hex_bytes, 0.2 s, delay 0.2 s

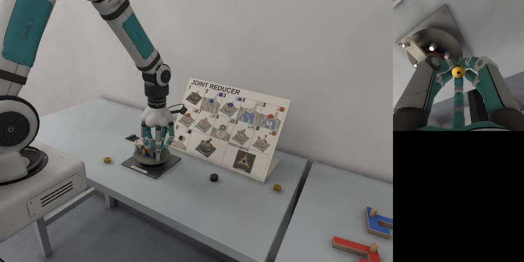R -110 467 834, 0 100 0, -41 0 -91, 23, tips 0 -20 147, 19 -7 147, 12 16 147, -10 16 147, -18 -5 146. Base. Camera 565, 2 43 90, 100 -5 0

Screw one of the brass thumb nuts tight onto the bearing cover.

8028037DC8018024A1CF58007CB8038477E87FF8318377FE7D982D7FE7CD7E6808800800800
